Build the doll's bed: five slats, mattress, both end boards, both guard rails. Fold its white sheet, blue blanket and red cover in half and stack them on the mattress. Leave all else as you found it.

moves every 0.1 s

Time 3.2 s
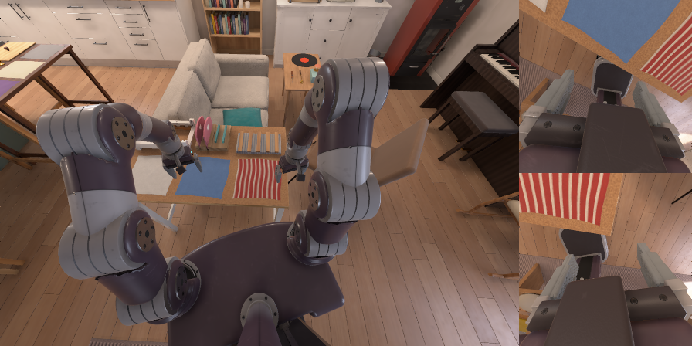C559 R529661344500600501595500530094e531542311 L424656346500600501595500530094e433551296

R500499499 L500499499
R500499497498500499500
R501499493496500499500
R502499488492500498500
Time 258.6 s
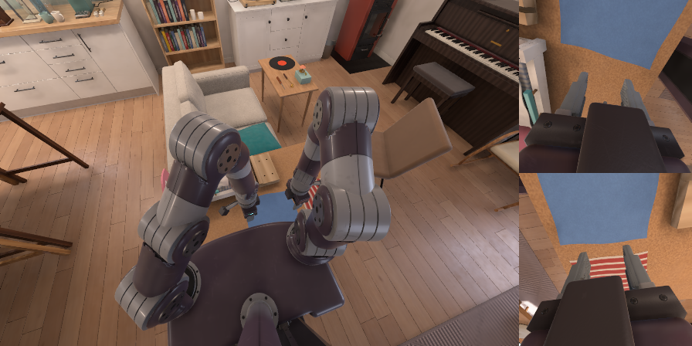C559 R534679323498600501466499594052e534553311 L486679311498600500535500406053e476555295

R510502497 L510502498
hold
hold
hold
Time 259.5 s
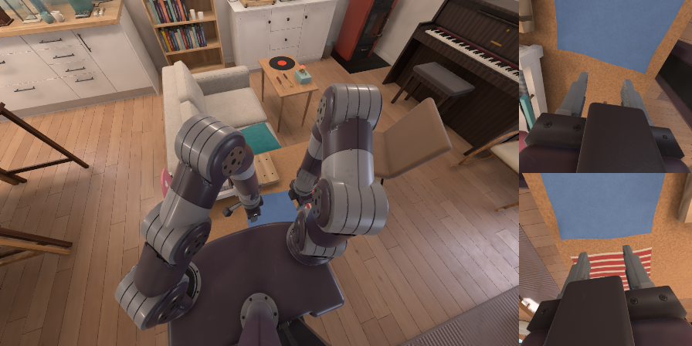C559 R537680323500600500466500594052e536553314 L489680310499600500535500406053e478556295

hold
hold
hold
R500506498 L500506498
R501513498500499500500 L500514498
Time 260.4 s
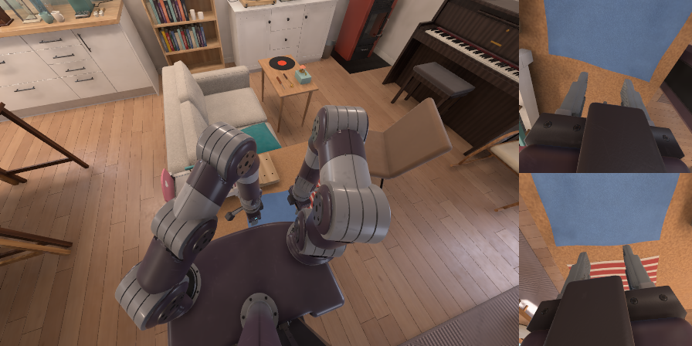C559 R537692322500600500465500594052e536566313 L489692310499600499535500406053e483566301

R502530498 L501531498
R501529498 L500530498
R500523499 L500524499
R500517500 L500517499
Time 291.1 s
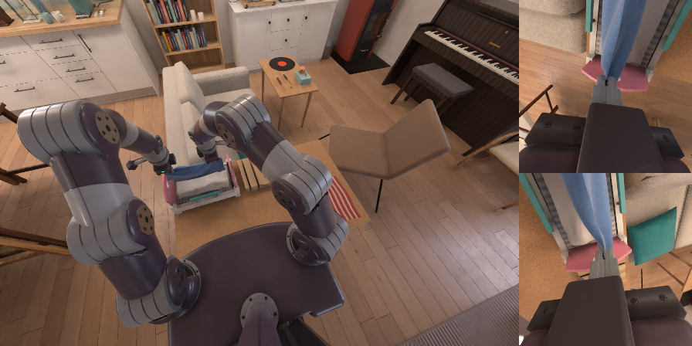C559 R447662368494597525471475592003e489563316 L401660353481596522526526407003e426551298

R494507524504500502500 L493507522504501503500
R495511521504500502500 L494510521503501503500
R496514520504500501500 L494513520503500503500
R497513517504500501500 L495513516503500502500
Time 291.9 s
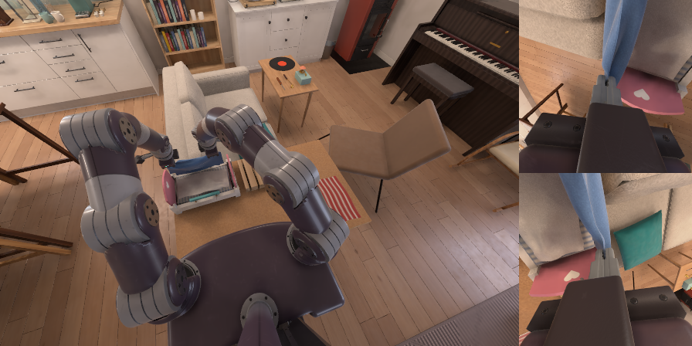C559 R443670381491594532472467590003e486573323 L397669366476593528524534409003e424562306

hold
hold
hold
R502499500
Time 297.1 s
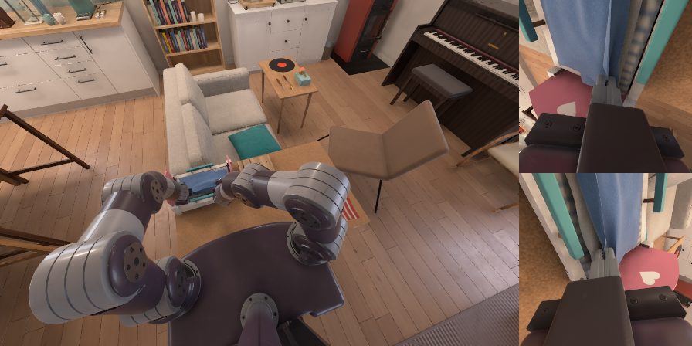C559 R452698354481577561477436573003e494595299 L404698340468588535518542411003e432586287

R501496501499500500500 L500495501
R500491503498500500500e497489506 L500491502
R500487505497500499500e494483509 L500487504
R499484507496500499500e494480510 L499484507
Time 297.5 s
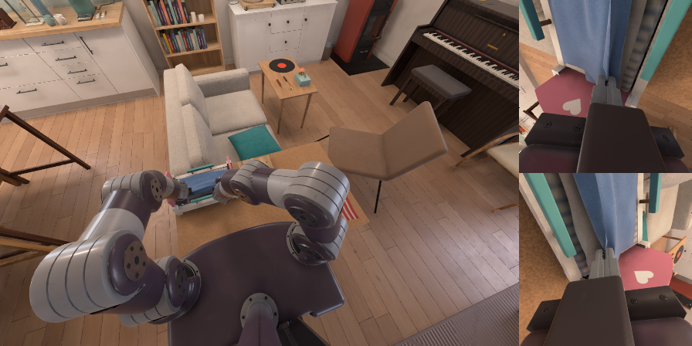C559 R452698355481578560477437574003e493593301 L404697340468588535518542411003e432585288

R498483507496500499500 L498483508500500499500
R499483507496500499500 L498482507
R499483507495500498500 L499482506
R498481507495500498500 L499481507500500500500
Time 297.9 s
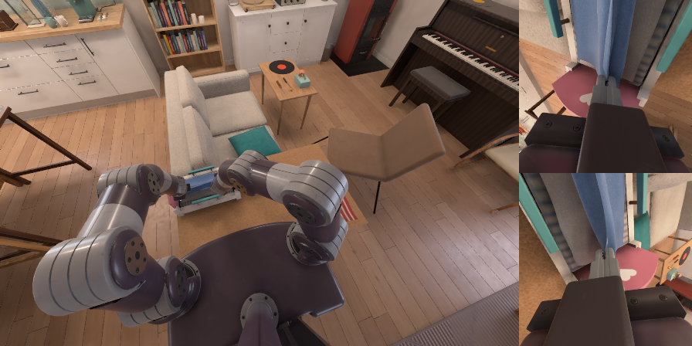C559 R451694359483583554475444579003e492589305 L403694344469588535519542411003e431582291

R499483508496500498500 L498483508499499499500
R498483509496500499500 L498483509
R498484509496500499500 L498484509498500498500
R498483509496501499500 L498484509498500498500
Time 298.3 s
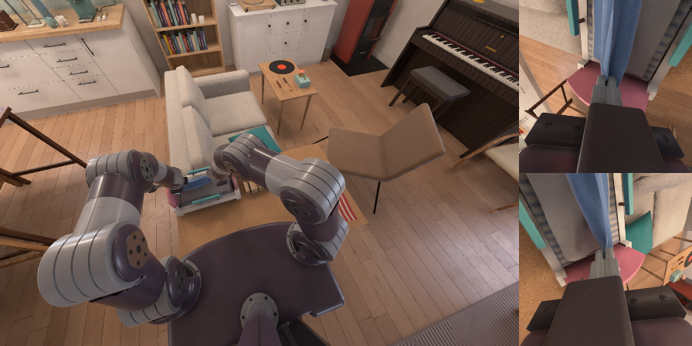C559 R450688362484586549474449582003e490580309 L402687348470589534520541411003e429575295

R498484509496501499500 L498484509
R498484509496500498500 L498483509498499499500
R498484509496500498500 L497483509498499498500
R497484510496500499500e497488510 L497485510498500498500
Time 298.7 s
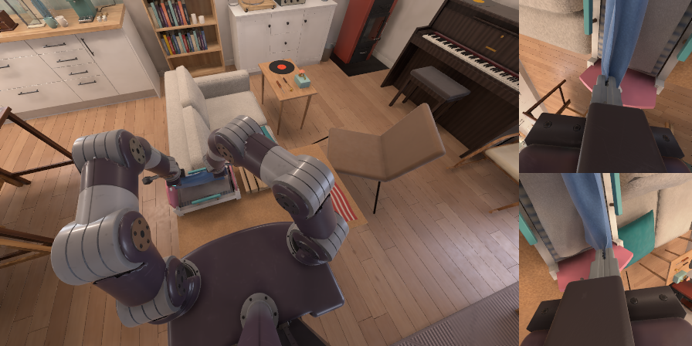C559 R449680367486589543473455585003e487572315 L401680352473591531522537410003e427567301

R497485511497500499500e499491509 L497486511498500499500e495488511
R497485511497500499500e499492509 L497486511499499499500e497491509
R497488511497500499500e499495509 L498488511499499499500e497494506
R496488513497500499500 L497488513499500499500
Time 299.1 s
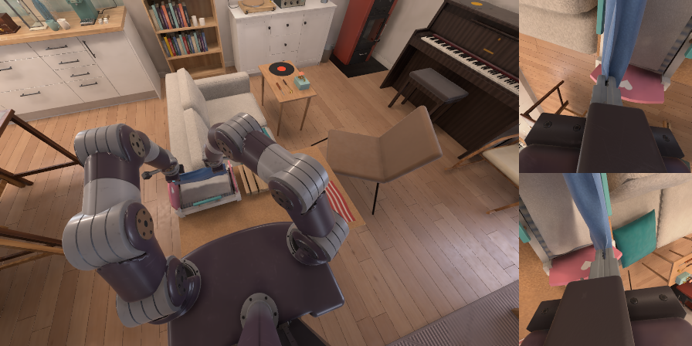C559 R447681372488591539473459587003e486575318 L399681357474592529523535409003e425569305

R496491514497500500500e501502509 L497491515e498501504
R496493515e502505507 L496493515500500499500e498505501
R496493515499499500500e501507507 L496493516e498506502
R496493516499500499500 L496493517e498506506
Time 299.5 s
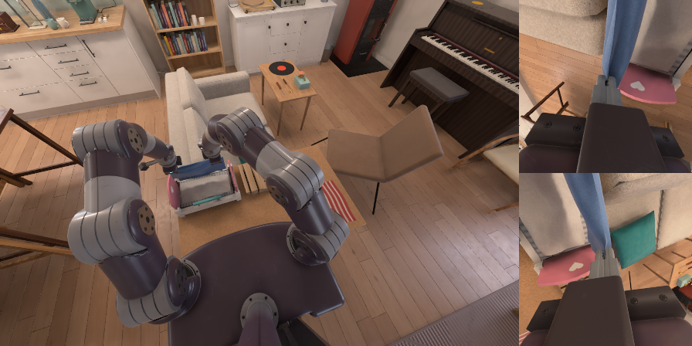C559 R445676379488593536472462588003e487574321 L397675364475593528523534409003e425567306

R495496517 L496496517e498509507
R495496518499500500500 L495496518e497509507
R496498517499500500500 L496499516e497511507
R496499516499500500500 L496500515501500500500e497511507
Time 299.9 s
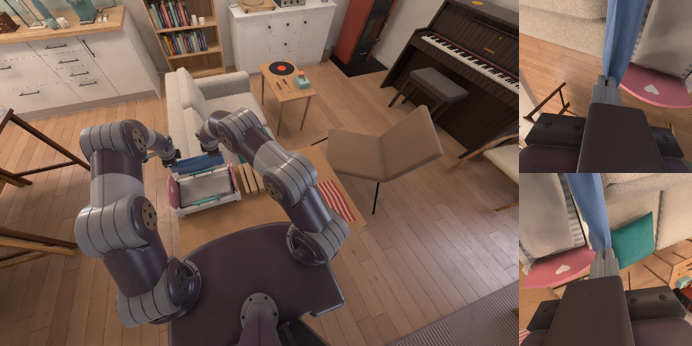C559 R443674386489593534472464589003e486578325 L395674372475593528523534409003e424571309

R497503512 L497503512
R497505510500500500500 L498506509
R499510507 L499510506
R499513505 L499512504
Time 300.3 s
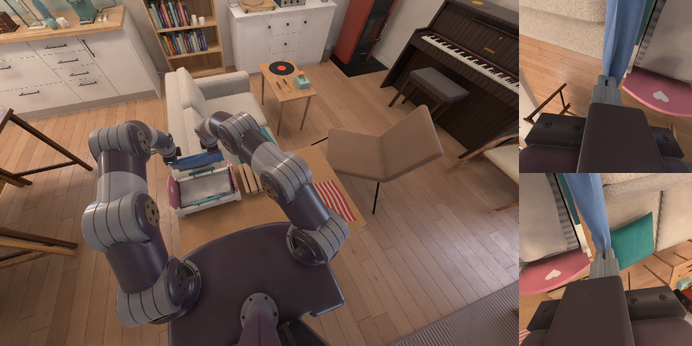C559 R441677391490594533472465589003e485583328 L394677376476593528523534409003e423575312

R500516502 L500515502
R500516501 L500516501
R501514500 L501513500
R501510500 L501509500
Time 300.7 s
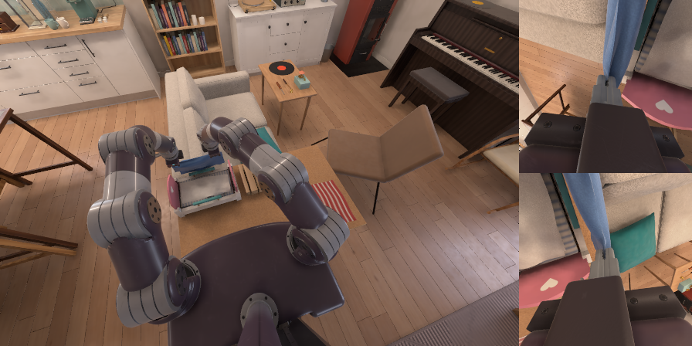C559 R441684392490594533472465589003e484589330 L393684377476593528523534409003e422581314

R501504499 L501504499
L501501499
L501499499
hold
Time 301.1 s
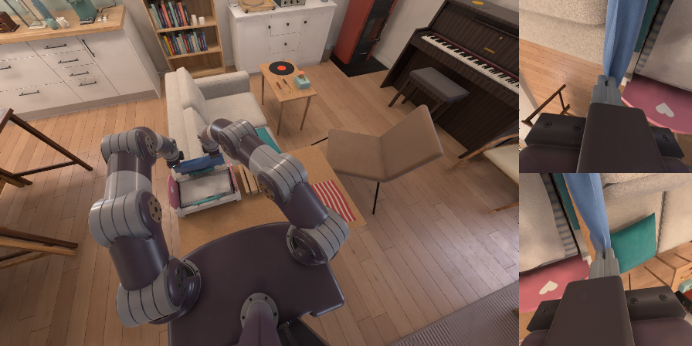C559 R441685392490594533472465589003e484590330 L393685377476593528523534409003e422582314

hold
R502500499 L501499499
R502501498 L501500497
R502502496 L502502496
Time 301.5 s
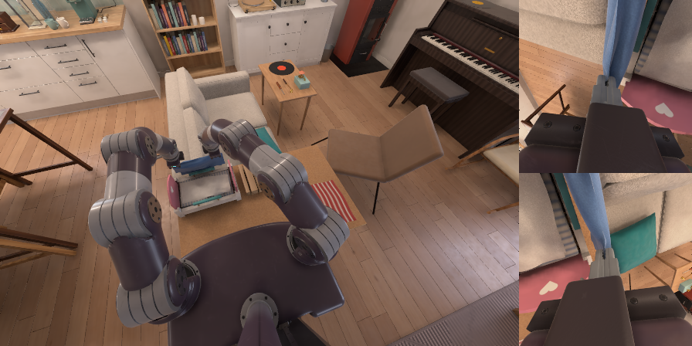C559 R441686392489594533472465589003e484590330 L393686377476593528524534409003e422582314

R503503493 L503503494
R504504491501500501500 L504504492
R504505492502500501500 L504505491
R504505492502500500500 L504505491
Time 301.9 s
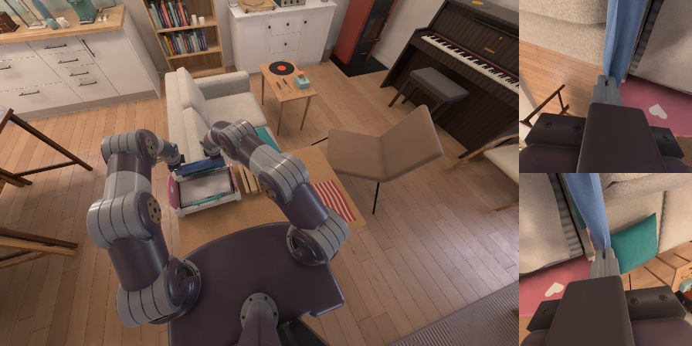C559 R442688389489593535472463589003e484589329 L394688374476593529523534409003e422582313

R504505492502500500500 L504505491
R504505491 L504505491
R504505490501500500500 L504505491
R504504491502500501500 L504504492
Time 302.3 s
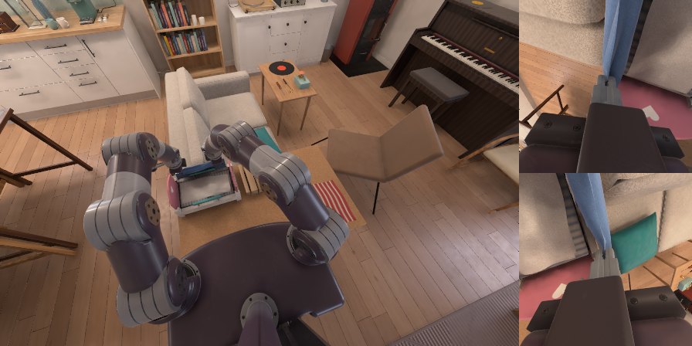C559 R443691386488592537472461588003e484589327 L396691370476593529523534409003e423583312

R505505491502500501500 L503504491
R504505491502500501500 L503504491501500501500
R504504491502500501500 L503505490
R504504490502500500500 L504504490
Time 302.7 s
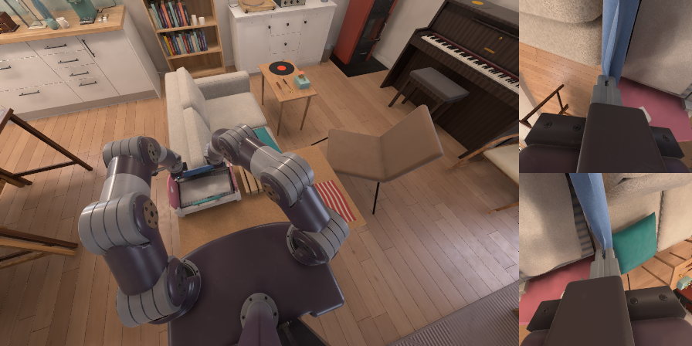C559 R444693383487591540473458587003e484589325 L397693367475592529523535409003e424584310

R504504490502500500500 L504504490500501501500
R503504491503500501500 L504504490
R504504490 L504504490501500501500
R505504490502500501500 L504504490501500501500
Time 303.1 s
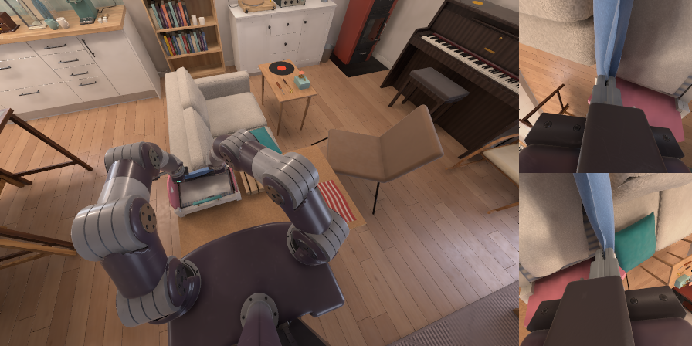C559 R445695379486589543473455585003e485591321 L398695364474592530522536409003e425585307

R504504490502500501500 L503503491501500501500
R504504490502500501500 L503503491
R504503491502500500500 L503503490501500501500
R504503491503500500500 L504504490
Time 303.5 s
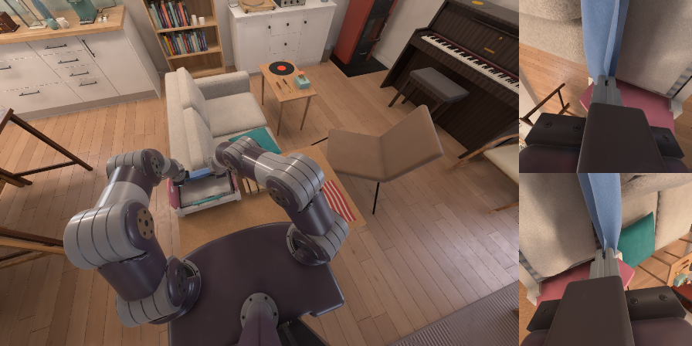C559 R447697375486588546473452584003e487593317 L399697359473591532522538410003e426587304

R504504490503500501500 L504503490
R504504490 L504503490500500501500
R504503491502500501500 L503503490
R504503491 L503504491
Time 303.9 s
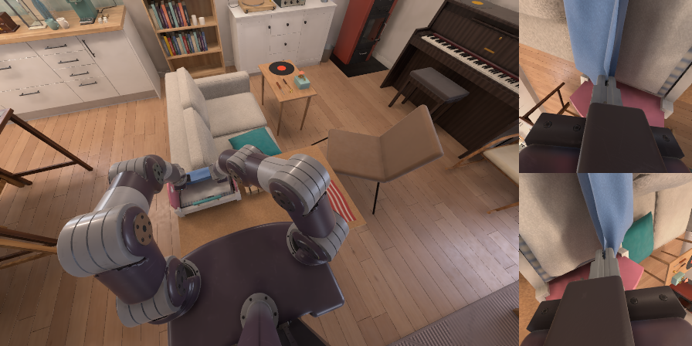C559 R448699371484586548474449582003e490596313 L400699356473591532521538410003e427589300

R503502492502500500500 L503503493
R502502494 L503502494501500501500
hold
L501499498500500500500
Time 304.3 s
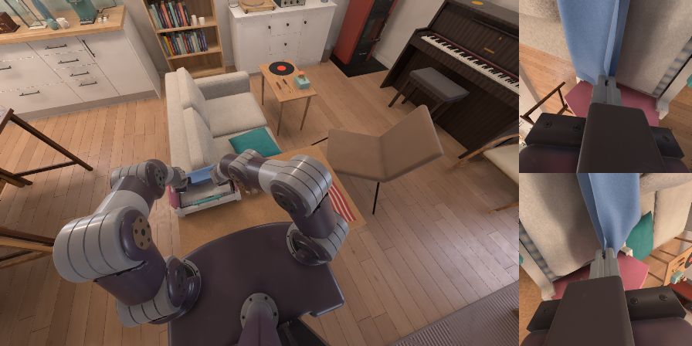C559 R448700369484585550474448581003e491597311 L401700354472590532521539410003e428591297

hold
hold
hold
hold
hold
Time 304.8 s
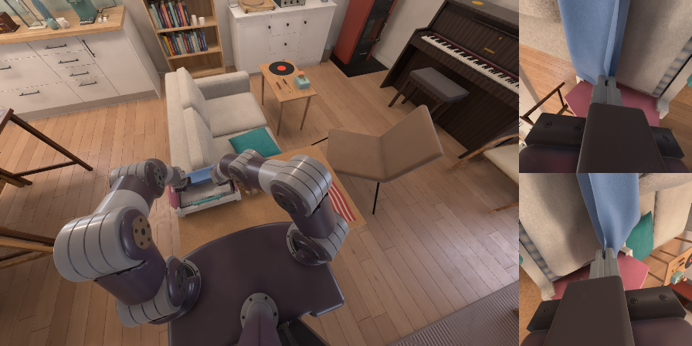C559 R448700369484585550474448581003e491597311 L401700354472591532521538410003e428590298

R502499498501500501500 L502500498
R502500496 L502501496
R502501494502500501500 L502501494501500501500
R503502493 L502501493
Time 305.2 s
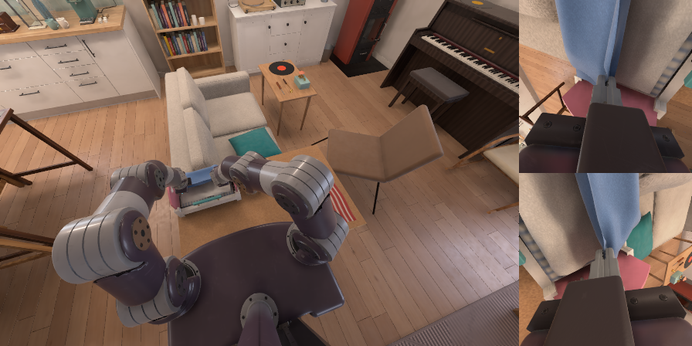C559 R449700368484585551475447581003e492598309 L401700353472590532521539410003e429591296

R504502493502500501500 L503502492501500501500
R503502493502500501500 L503502492
R503502493503500500500e502503494 L503502492
R504503492503500500500 L503502493501500501500
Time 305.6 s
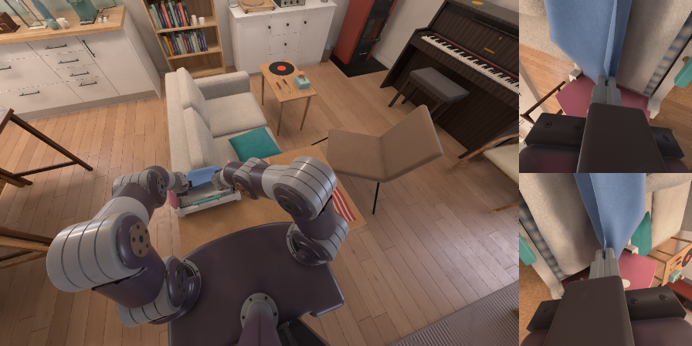C559 R450702365483583553475444579003e494600306 L402702350471590533520540411003e430593293

R503502492502500501500 L503502493
R503502493502500501500 L503502492
R503502493502500501500e501502496 L503502492500501501500e501501497
R504503492502500501500e500502496 L503502493e501501499
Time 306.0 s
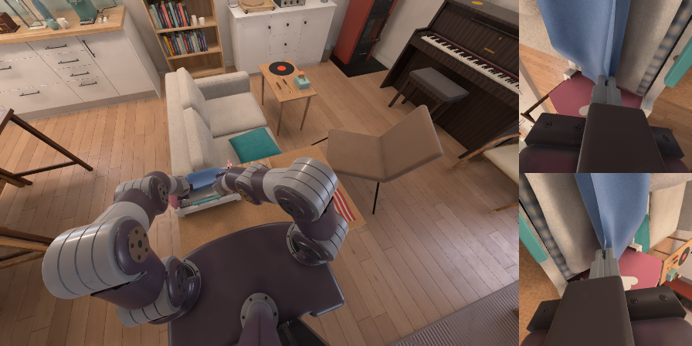C559 R451703362482581556476441577003e495602303 L403703347470589534520541411003e431594290

R503503493502500501500e500502496 L503503493501500501500e501501499
R503503493503500500500e499502496 L502503493501500502500e501500500
R503502493503500500500e498501497 L502502492e501499501
R503502492503500501500e498501497 L503502492e501499500
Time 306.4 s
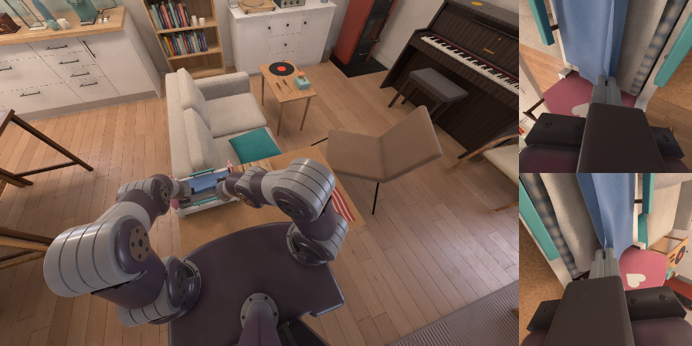C559 R452706360482579558476439575003e495604301 L404706345469589535519541411003e432595290

R503503492502500501500e498501497 L503502492501500501500
R503503492502500501500 L503503492
R504503492502500501500 L503503492
R503502494 L503501494500500501500
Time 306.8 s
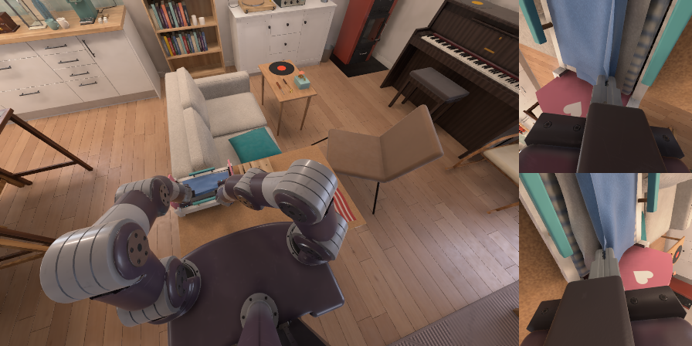C559 R453706356480577561477436573003e495603300 L405706341468588536518542411003e432594289

R502503496501500500500 L502503495
R501502497e495499501 L501502497
R501501497 L501501498
hold
